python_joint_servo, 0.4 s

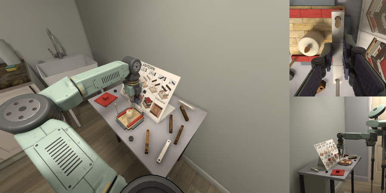R joints -73 109 83 105 70 92 -87, 677 144 911, -1 -1 -100, 81 -59 0, 15. Torso joints 599. Base. Head 9 39. Camera 241 13 1339, 76 12 -63, 16 -99 0
arm.servo_j([-1.272, 1.894, 1.453, 1.828, 1.220, 1.600, -1.526])
arm.gripper.move(0.015)
torso.move(0.599)
base.move(0.000, 0.000, 0.000)
head.move(0.158, 0.687)

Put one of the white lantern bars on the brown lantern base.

arm.servo_j([-1.271, 1.850, 1.519, 1.866, 1.282, 1.540, -1.544])
arm.gripper.move(0.009)
